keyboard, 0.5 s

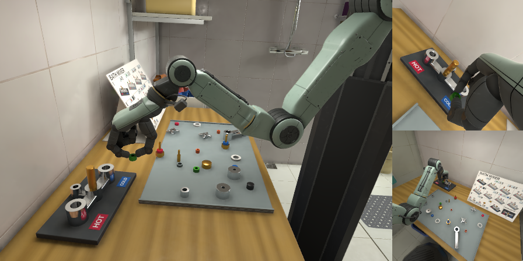R -157 341 566, -4 100 0, -98 -4 -21, 6, tips 22 37 129, 25 69 132, 8 54 76, -14 51 69. Base. Camera 456, 2 41 91, 100 -5 0

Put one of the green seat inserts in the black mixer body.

> a68 r10 s89 q4 x6 index 0 -1 -1 ring 0 1 -1
